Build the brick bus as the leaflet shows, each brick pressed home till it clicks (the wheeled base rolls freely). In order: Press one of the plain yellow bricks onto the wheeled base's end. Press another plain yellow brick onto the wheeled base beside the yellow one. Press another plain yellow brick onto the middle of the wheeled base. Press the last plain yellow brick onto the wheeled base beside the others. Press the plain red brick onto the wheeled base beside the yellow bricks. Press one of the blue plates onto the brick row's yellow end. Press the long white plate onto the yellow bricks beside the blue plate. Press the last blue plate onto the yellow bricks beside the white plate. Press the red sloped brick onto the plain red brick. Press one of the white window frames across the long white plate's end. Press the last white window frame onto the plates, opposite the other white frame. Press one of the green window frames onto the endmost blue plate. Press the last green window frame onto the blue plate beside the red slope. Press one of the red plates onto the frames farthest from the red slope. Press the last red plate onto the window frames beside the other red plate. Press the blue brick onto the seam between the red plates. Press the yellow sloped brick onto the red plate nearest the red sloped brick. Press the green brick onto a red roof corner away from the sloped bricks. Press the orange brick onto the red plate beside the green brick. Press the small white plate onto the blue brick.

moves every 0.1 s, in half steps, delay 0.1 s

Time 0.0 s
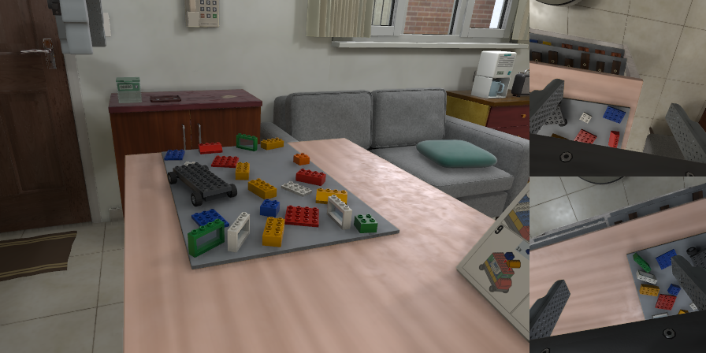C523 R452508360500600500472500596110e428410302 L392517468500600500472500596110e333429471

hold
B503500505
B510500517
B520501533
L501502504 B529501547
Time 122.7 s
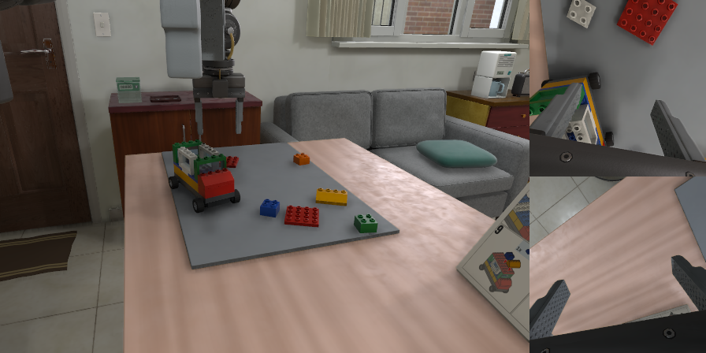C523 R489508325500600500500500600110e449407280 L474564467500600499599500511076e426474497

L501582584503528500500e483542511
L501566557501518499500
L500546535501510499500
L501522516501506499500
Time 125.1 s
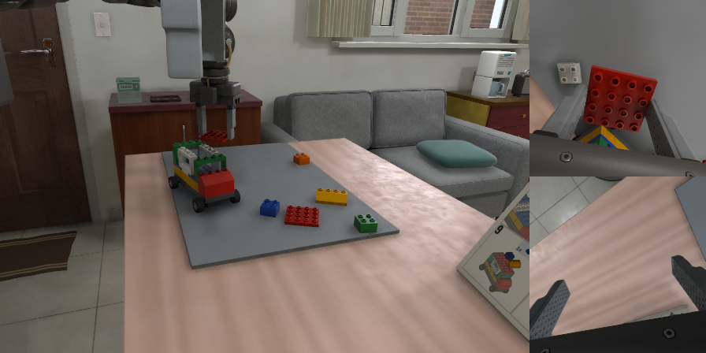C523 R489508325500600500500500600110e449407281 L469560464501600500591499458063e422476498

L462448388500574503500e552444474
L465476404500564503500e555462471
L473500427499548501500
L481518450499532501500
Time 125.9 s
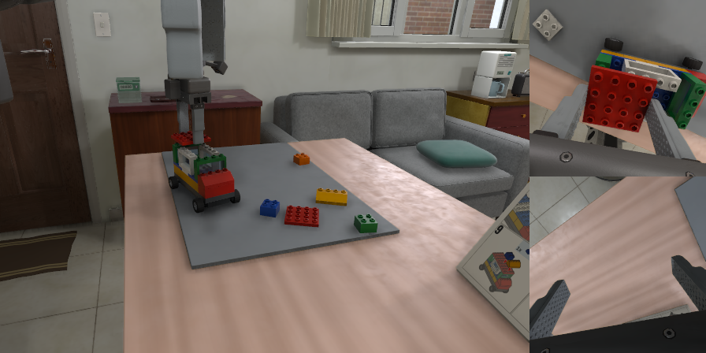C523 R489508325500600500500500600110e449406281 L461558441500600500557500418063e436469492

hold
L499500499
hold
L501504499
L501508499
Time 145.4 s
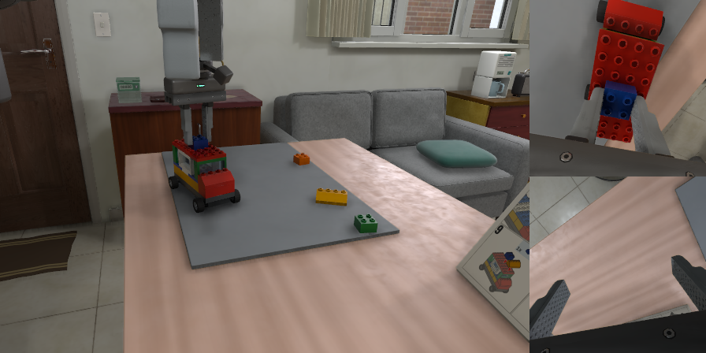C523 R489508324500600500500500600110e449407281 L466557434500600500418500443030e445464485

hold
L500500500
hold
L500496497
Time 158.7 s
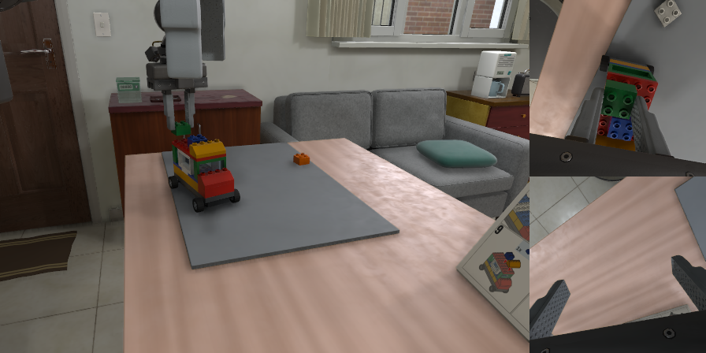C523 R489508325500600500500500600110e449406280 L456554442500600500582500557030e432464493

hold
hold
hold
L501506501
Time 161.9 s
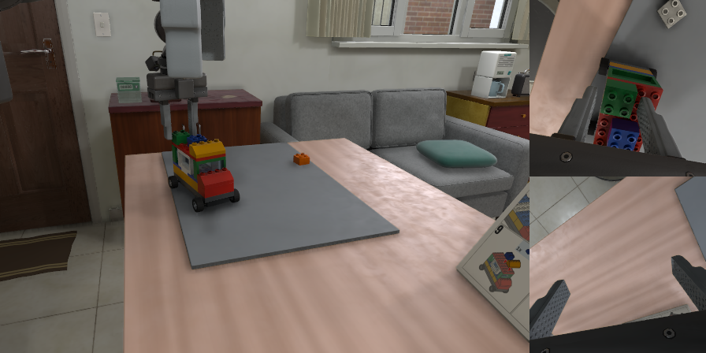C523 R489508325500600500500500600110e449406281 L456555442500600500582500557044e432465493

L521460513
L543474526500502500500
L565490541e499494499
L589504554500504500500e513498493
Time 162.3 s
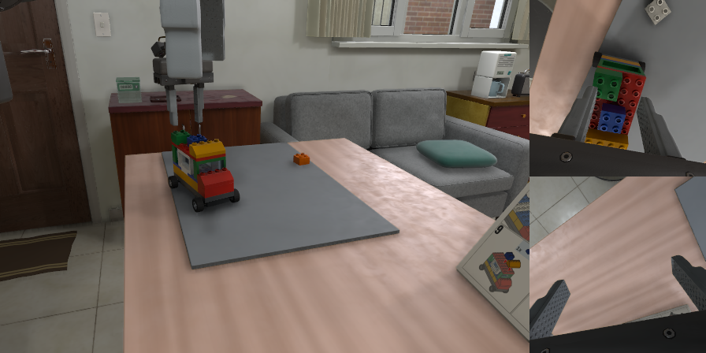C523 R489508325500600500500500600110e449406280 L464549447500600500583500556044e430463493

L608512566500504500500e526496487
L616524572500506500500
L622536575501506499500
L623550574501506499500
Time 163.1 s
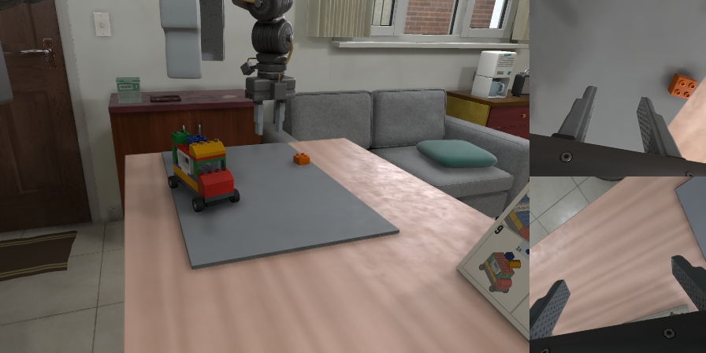C523 R489508325500600500500500600110e449406281 L511567477498600499587502550044e456473479

L580552548503504497500e576562426
L554534532e555550438
L535520520e537538452
L517510509e519520474
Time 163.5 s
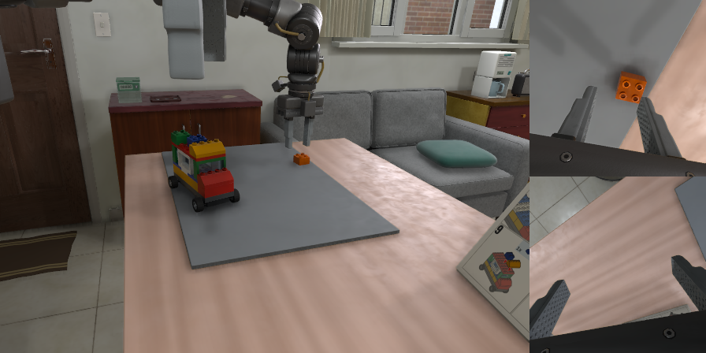C523 R489508325500600500500500600110e449407281 L524575485499600500588501548044e468484466

Le505508490
hold
hold
hold
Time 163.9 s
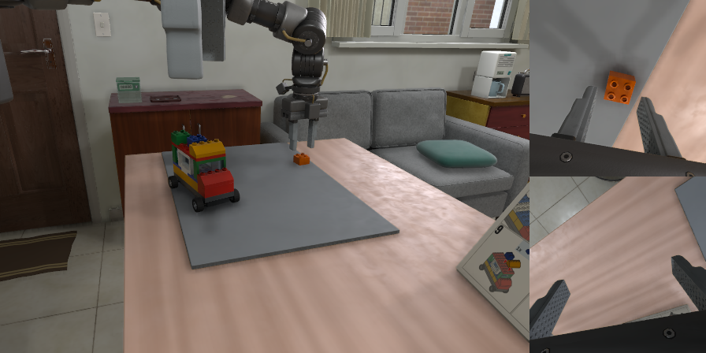C523 R489508325500600500500500600110e449407281 L524575485500600500588500548044e469485465

L500522500500502500500
L500544503
L500546503
L501532501500500500475
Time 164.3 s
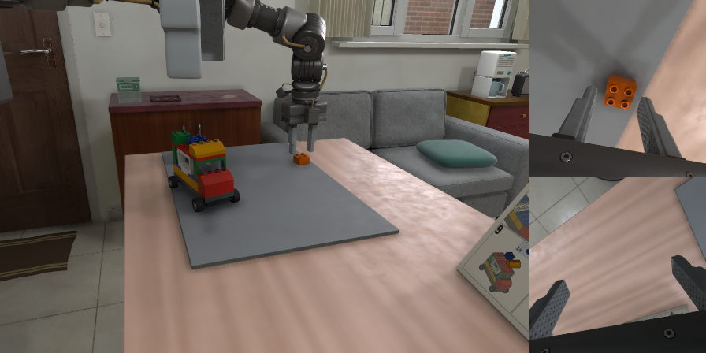C523 R489508325500600500500500600110e449407280 L525582485499600500588500548044e470490462

L500516500
hold
hold
L499496499
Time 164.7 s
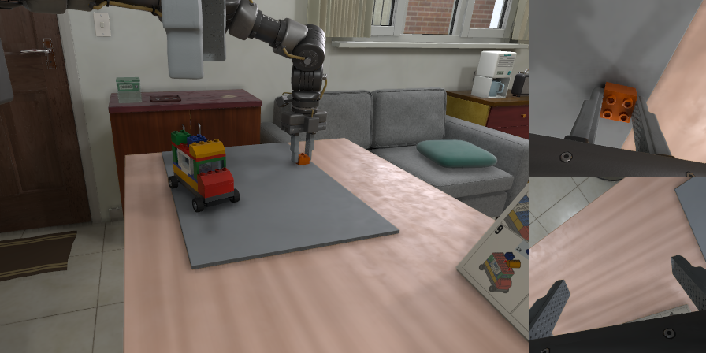C523 R489508325500600500500500600110e449407280 L525584485499600500588500548030e471492462

L496488498500504500500
L488476492500510500500
L470450482499520499500
L452424469499532499500
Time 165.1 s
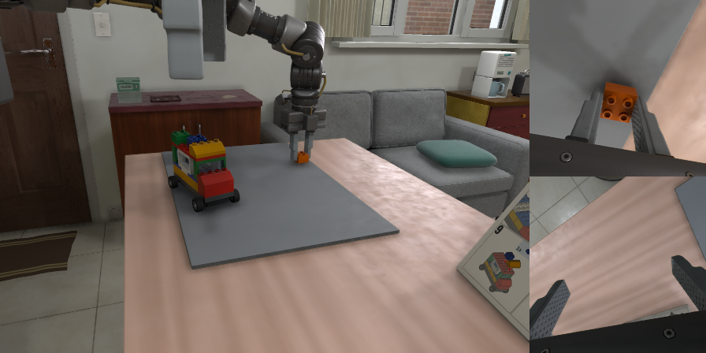C523 R489508325500600500500500600110e449407280 L522579484500600500591500541030e466486468

L428400455500546500500
L409390443499560501500
L395400437499568501500
L389418434499572501500
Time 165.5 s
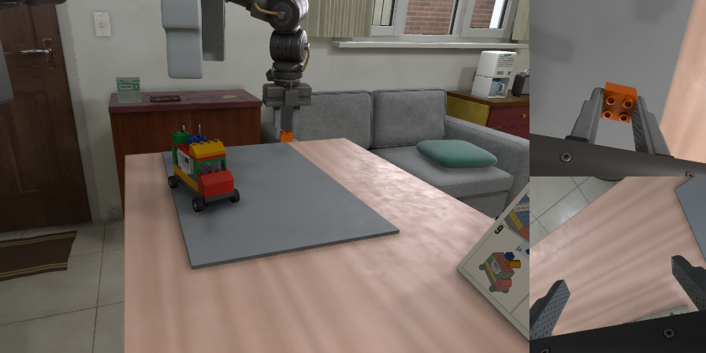C523 R489508325500600500500500600110e449407281 L508561475501600500600499510030e448470484

L386446431500576503500e423466544
L388472432500576503500
L388490432500574503500
L391498432498572504500
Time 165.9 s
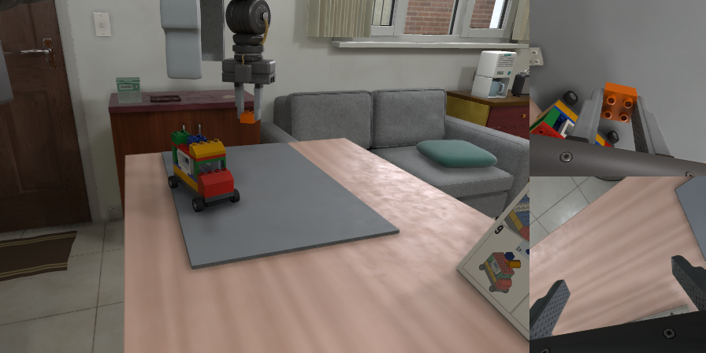C523 R489508325500600500500500600110e449407280 L485551461501600501591499458030e434467492

L400500440498564504500
L414500449500556503500
L436500461499542501500
L456502473499528501500e496494498
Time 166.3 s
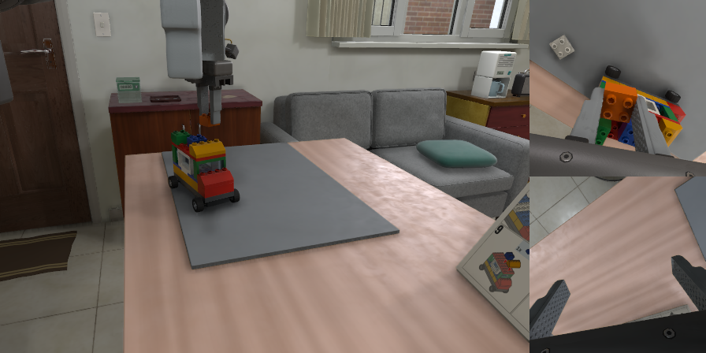C523 R489508325500600500500500600110e449407280 L466551449501600501564500424030e429468495

L478502485500514503500e501494501
L492504494500506503500e504498499
hold
hold
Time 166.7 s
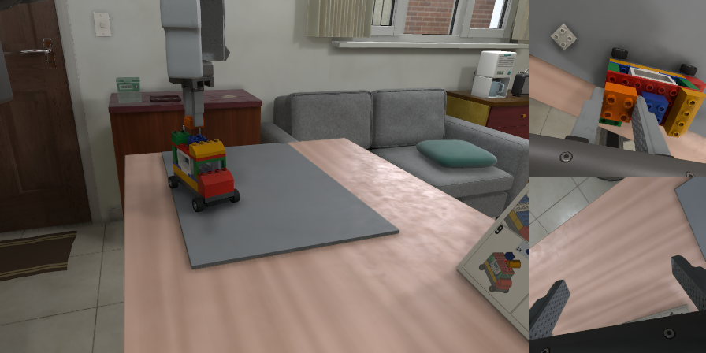C523 R489508325500600500500500600110e449407281 L462551447500600500557500418030e430467494

hold
hold
L501510501
L504522504
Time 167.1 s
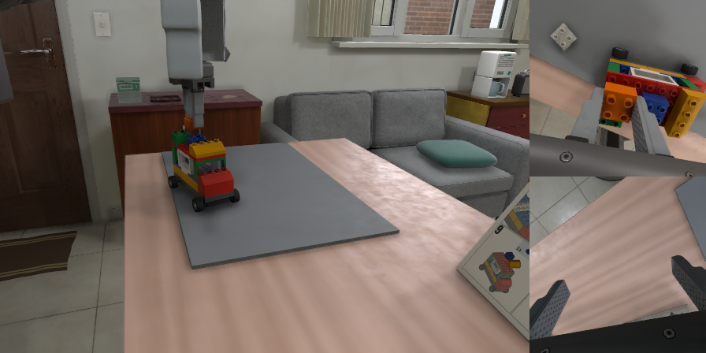C523 R489508325500600500500500600110e449406281 L462552447500600500557500418030e430467494

L503528503
L500526500
L497518500
L497508500
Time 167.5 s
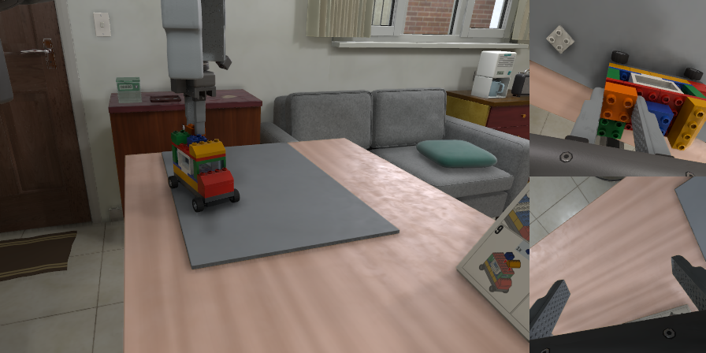C523 R489508325500600500500500600110e449406281 L463557447499600500557500418030e431470494

L499504499
L499504499
L500508500
L499512501
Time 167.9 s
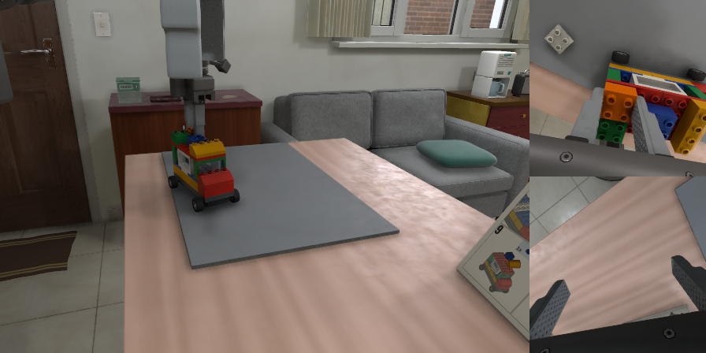C523 R489508325500600500500500600110e449406281 L462558447499600500557500418030e431470494

L500516503
L500518503
hold
hold
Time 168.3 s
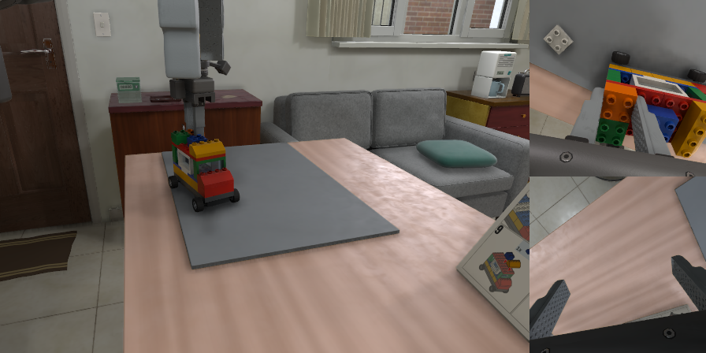C523 R489508324500600500500500600110e449406281 L462559447500600500557501418030e431471494

hold
hold
hold
hold
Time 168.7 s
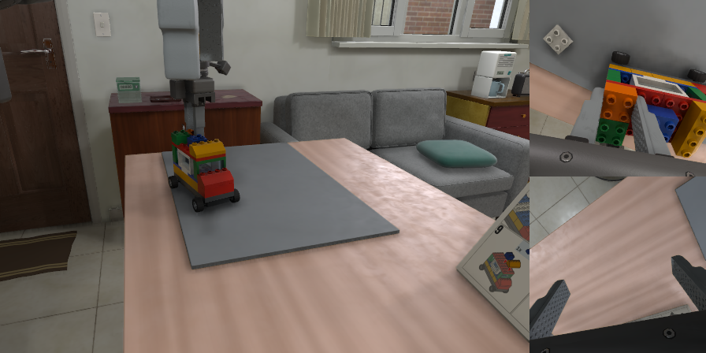C523 R489508324500600500500500600110e449407281 L462559447500600500557501418030e431471494

hold
L499510501
L499502501500500500510
L500502500500500500505
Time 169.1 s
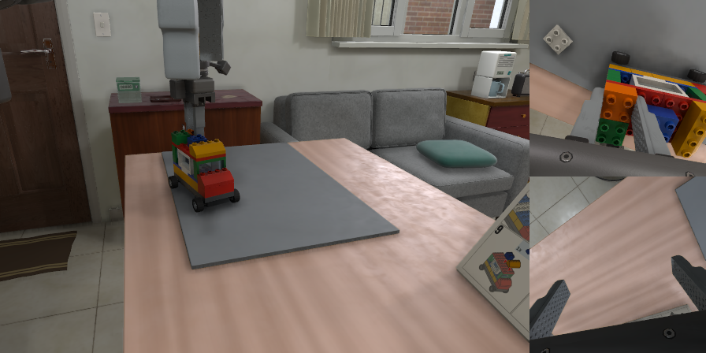C523 R489508325500600500500500600110e449407281 L462559447500600500557501418030e431471494

L500500500
hold
L499496499
L500486500
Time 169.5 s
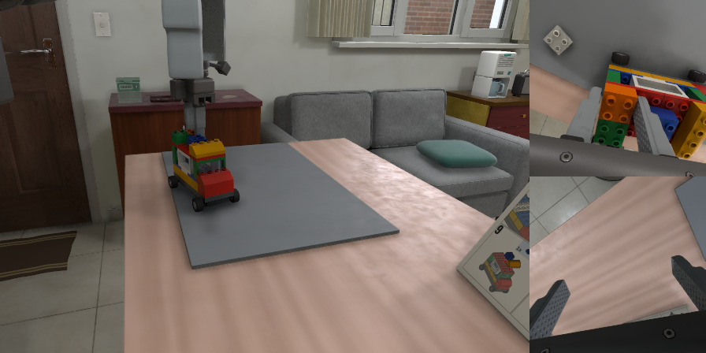C523 R489508325500600500500500600110e449406281 L462559447500600500557500418035e431471494

L500470500
L497452506500494500500
L494442514500484500509e471472507
L489456526500470500500e460480513
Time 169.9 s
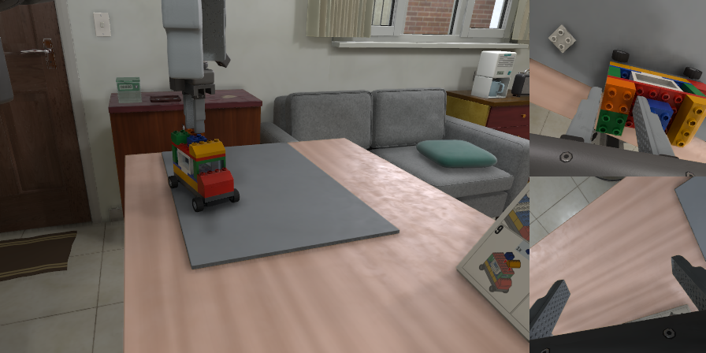C523 R489508325500600500500500600110e449406281 L462551448500600500559500420035e427467495

L483484540500456500500e451502518
L477520557500438500500e438534527
L476550568500428500500e435550527
L473584571500426500500e437556520
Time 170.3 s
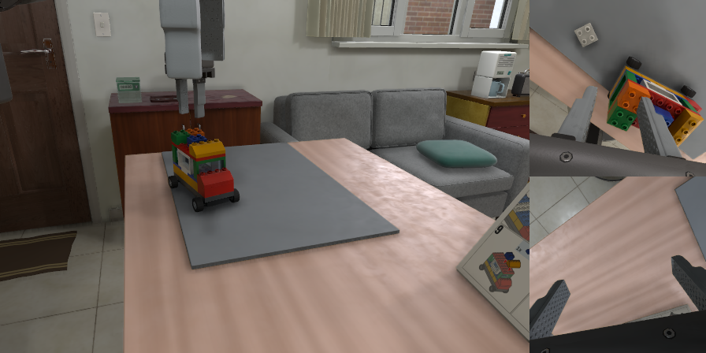C523 R489508325500600500500500600110e449406280 L458550457500600500584500446044e415472500

L474602563500432500500e447558516
L480604549500446500500e464552511
L485592536503462500500e483534505
Re497500500 L491570522503478500500e493524501
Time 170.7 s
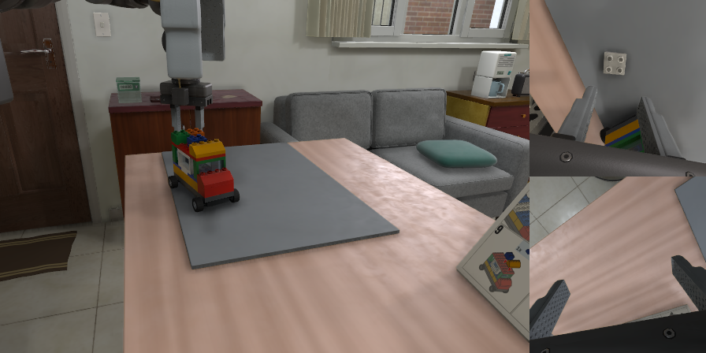C523 R489508325500600500500500600110e449407280 L453573470500600500599500489044e408482502

L497542508501490499500e501512499
L499518501e501502499
Le501500499
L499500499500500500500
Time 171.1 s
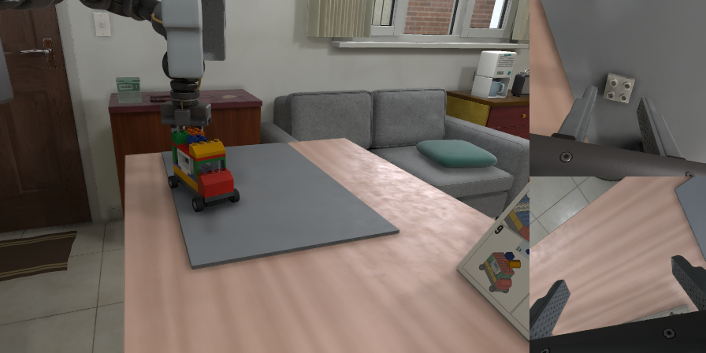C523 R489508325500600500500500600110e449406281 L453578471500600500600500494044e408484502

hold
hold
L501518501
L503536503
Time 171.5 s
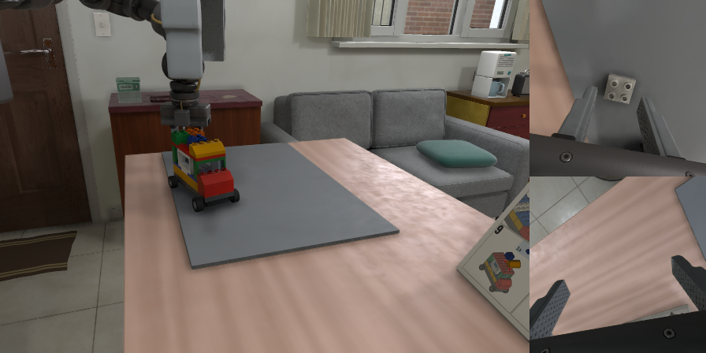C523 R489508325500600500500500600110e449406281 L453581471500600500600500494044e408484502

L503536503
L501526501500500500475
hold
hold
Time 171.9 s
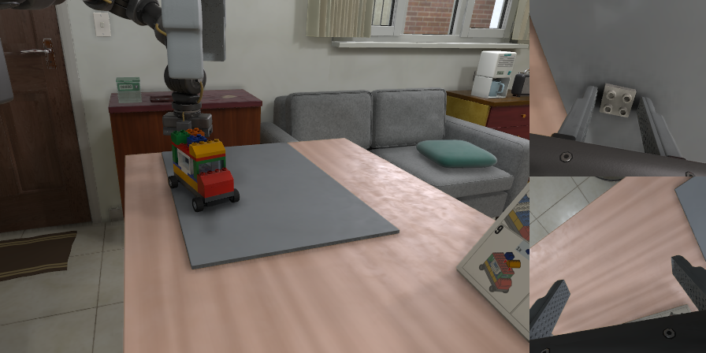C523 R489508325500600500500500600110e449406281 L453585472500600500600500494037e411484502

hold
hold
hold
hold
L500490500
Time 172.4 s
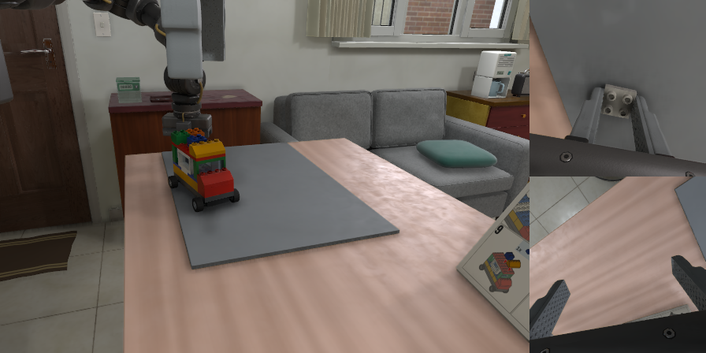C523 R489508325500600500500500600110e449406281 L453585472500600500600500494031e411484502

L499476499
L499452499
L500434500
L500438497500498500500
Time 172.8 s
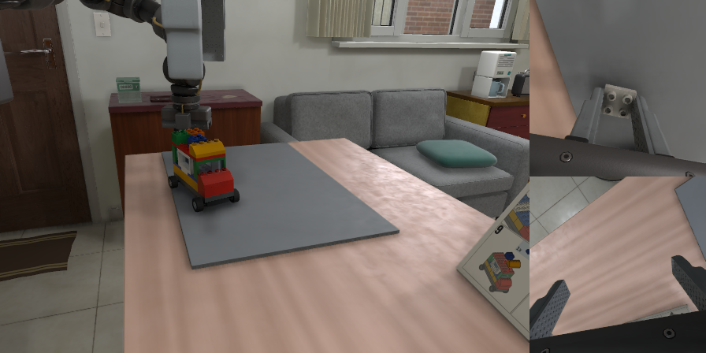C523 R489508325500600500500500600110e449406281 L453576472500600500600500494031e407484502

L502454493
L503462492500496500500
L504464493500496500500
L502464493
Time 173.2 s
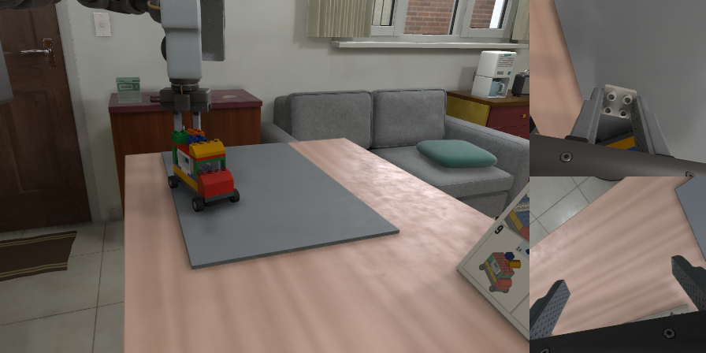C523 R489508325500600500500500600110e449406281 L454567470500600500600500497031e406483502

L503464492499496501500
Re501500499 L506460483499492501500e516478496
L514446462500482500500e534452490
L521434440501470501500e557434485
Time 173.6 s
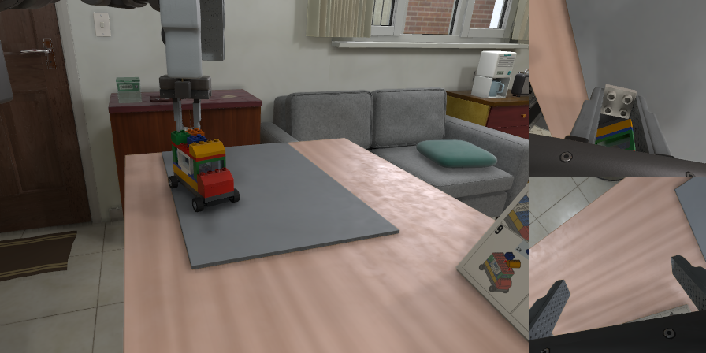C523 R489508325500600500500500600110e449406281 L455559466500600500600500504031e409478502

L529440413501456501500
L535456391499444501500
L538478388499444501500
L533494401499450501500
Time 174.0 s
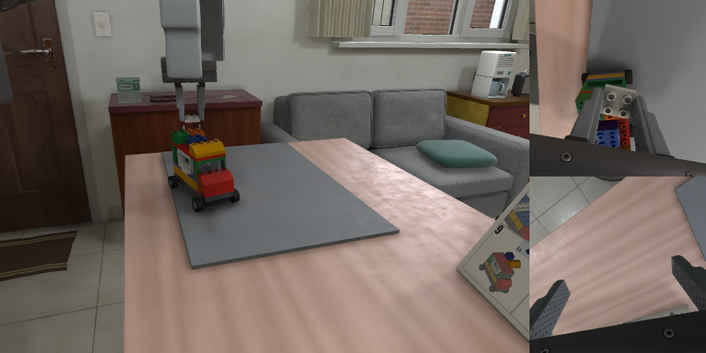C523 R489508325500600500500500600110e449407281 L462549445499600501591500542031e429463494

L525502424497462500500
L518506445496472498500
L508512471499484499500
L503516489
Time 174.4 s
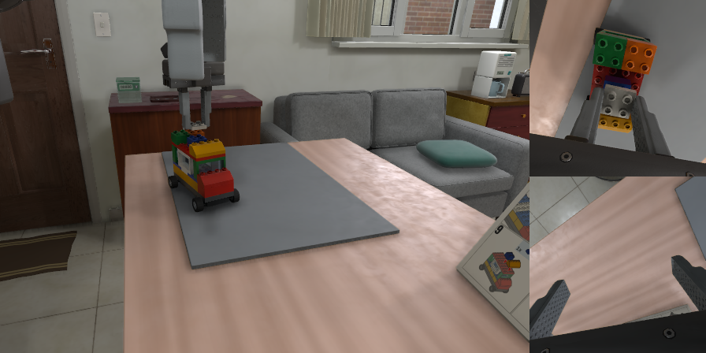C523 R489508325500600500500500600110e449407281 L466551435500600501582500557031e442459486

hold
hold
hold
hold
L499506499
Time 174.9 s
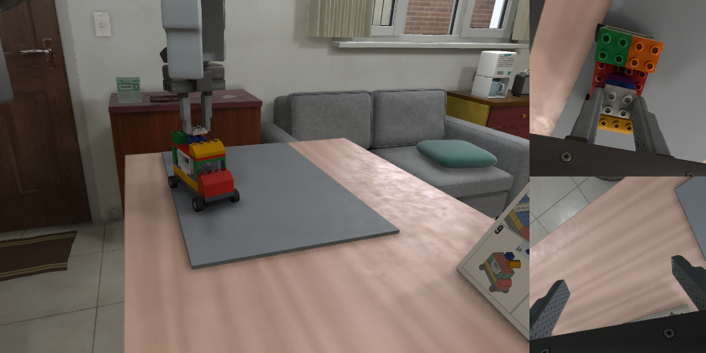C523 R489508325500600500500500600110e449407281 L466552435500600500582500557031e443460486

L497512500
L499512501
L501508501
L501504501
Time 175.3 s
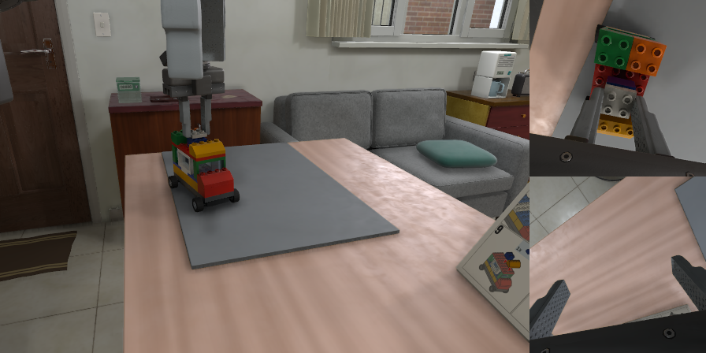C523 R489508325500600500500500600110e449407281 L466554435500600500582500557031e443461486

L501504501
L500508503
L500512503
L500516503
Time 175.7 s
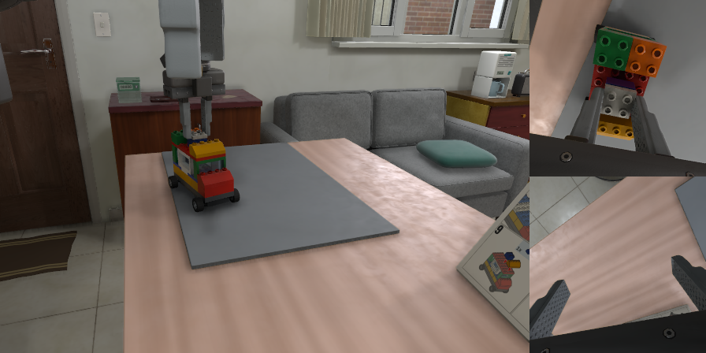C523 R489508325500600500500500600110e449407281 L466555435500600500582500557031e443462486

L500518503499500501500
hold
hold
hold
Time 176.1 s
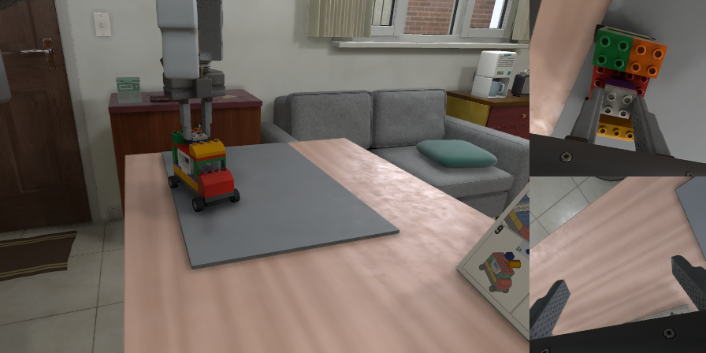C523 R489508324500600500500500600110e449407281 L466555435500600500582500557031e443462486

hold
hold
hold
L499510501
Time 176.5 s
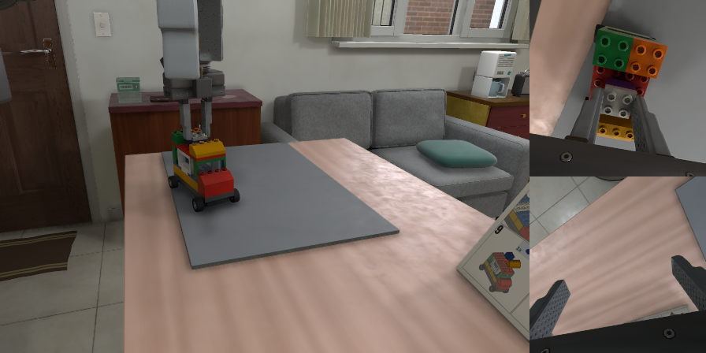C523 R489508324500600500500500600110e449407281 L466555435500600500582500557031e443462486

L500502500500500500513
hold
hold
hold
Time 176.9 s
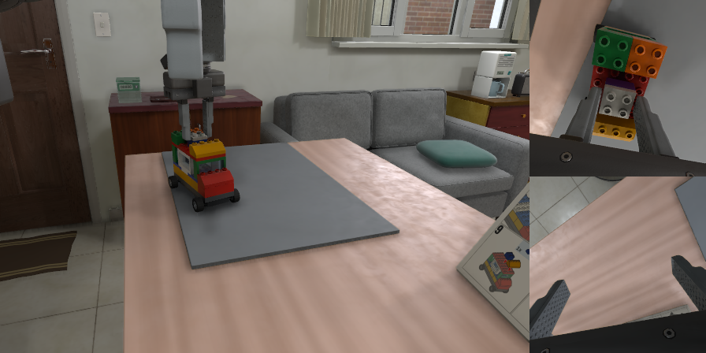C523 R489508325500600500500500600110e449407281 L466555435500600500582500557044e443462486

L499496499
L499490499
L500482500
L500466500
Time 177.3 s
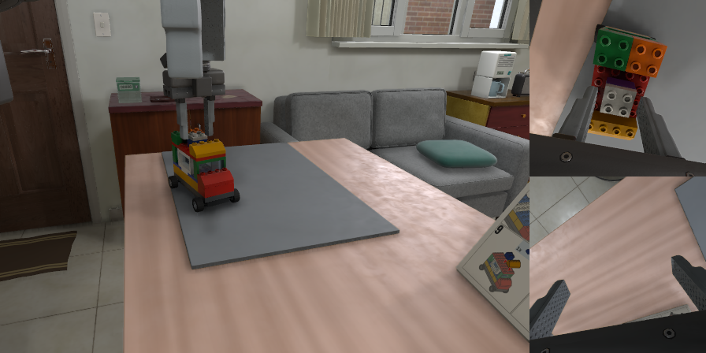C523 R489508325500600500500500600110e449407280 L466553435500600500582500557044e443461486

L500448497500500500540
L503430486500500500540
L510422472501500501540
L515426451501500501540e524434458
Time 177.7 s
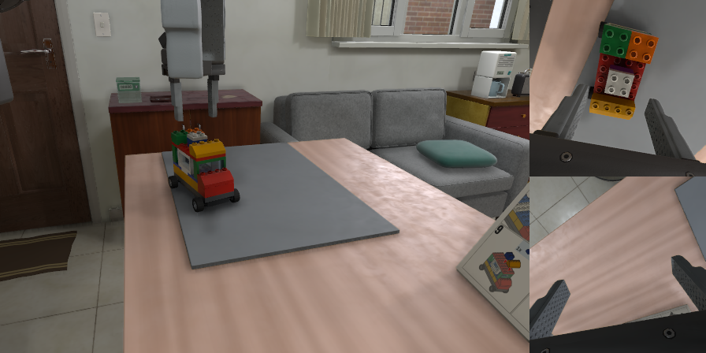C523 R489508325500600500500500600110e449407281 L466540433500600500582500557076e441454485

L519438436500500500534e534434446
L519458441
L513474458
L506488480
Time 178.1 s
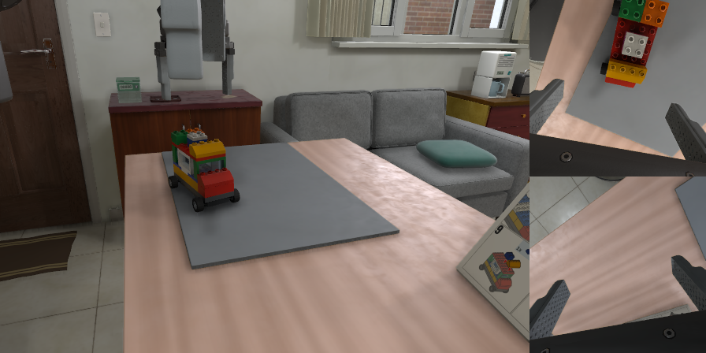C523 R489508324500600500500500600110e449406281 L470530421500600500582500557110e447443475

L502496496
L499500501
hold
hold
